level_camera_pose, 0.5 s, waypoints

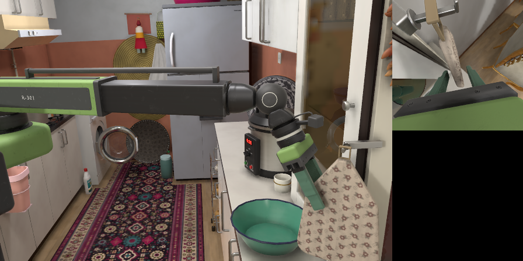R 270 388 685, 41 87 -28, -56 0 -83, 52. Camera 687, -1 30 96, 100 5 0
R567597421541587472444500417052

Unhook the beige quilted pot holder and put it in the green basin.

R570597420541587472443500418012
